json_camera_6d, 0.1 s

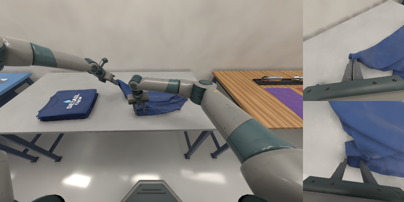R -84 82 742, 0 70 71, 98 -15 15, 50. L -284 -143 815, 24 21 95, 91 29 -30, 4. Base. Head 0 45. Camera 1409, 0 -70 -71
{"right": {"position": [-0.084, 0.082, 0.742], "rotation": [-0.215, -0.695, 0.687, 0.977, -0.154, 0.150], "gripper": 0.050}, "left": {"position": [-0.284, -0.143, 0.815], "rotation": [0.341, -0.933, 0.118, 0.908, 0.294, -0.297], "gripper": 0.004}, "base": [0.000, 0.000, 0.000], "head": [-0.001, 0.785]}

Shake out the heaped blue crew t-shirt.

{"right": {"position": [-0.084, 0.084, 0.745], "rotation": [-0.215, -0.695, 0.687, 0.977, -0.154, 0.150], "gripper": 0.050}, "left": {"position": [-0.284, -0.143, 0.815], "rotation": [0.342, -0.932, 0.117, 0.908, 0.295, -0.296], "gripper": 0.000}, "base": [0.000, 0.000, 0.000], "head": [0.000, 0.785]}
